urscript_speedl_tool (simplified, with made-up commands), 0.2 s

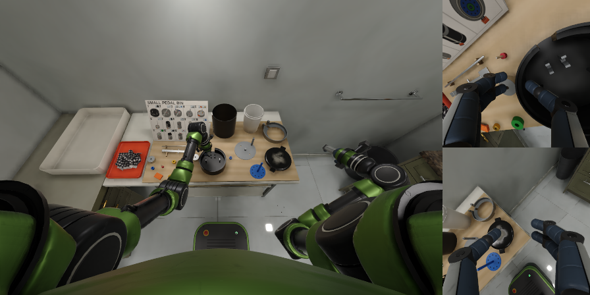R 500 580 322, 26 79 56, 75 20 -63, 50, tips 0 -34 146, 12 33 147, -12 33 147. L -124 833 485, -24 96 17, 77 30 -57, 30, tips 0 24 145, 12 -23 147, -12 -23 147. Base. Head 0 58. Camera 1762, 0 85 53, 100 0 0

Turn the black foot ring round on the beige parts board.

right: speedl(in_tool([0.000, 0.000, 0.000, 0.00, 0.00, 0.00]), a=5)
right: rq_move(154)
right: set_thumb([0.000, 0.000, 0.000])
right: set_index([0.000, 0.000, 0.000])
right: set_middle([0.000, 0.000, 0.000])
left: speedl(in_tool([0.007, 0.022, 0.060, 0.00, 0.00, 0.00]), a=5)
left: rq_move(193)
left: set_thumb([0.000, 0.000, 0.000])
left: set_index([0.000, 0.000, 0.000])
left: set_middle([0.000, 0.000, 0.000])
set_base([0.000, 0.000, 0.00])
set_head([0.00, 0.00])
